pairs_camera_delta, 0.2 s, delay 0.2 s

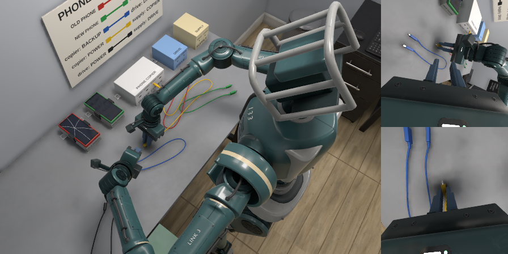R -170 57 1237, -19 63 75, -77 -57 29, 10. L -186 94 1056, 11 -28 95, 46 -84 -30, 28. Base. Camera 1122, 5 -52 -85

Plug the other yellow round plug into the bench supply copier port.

R: position x=+28 y=-71 z=-28 rotation rx=-0.9 ry=+5.9 rz=+9.6 grip=-10 | L: position x=+30 y=-33 z=+23
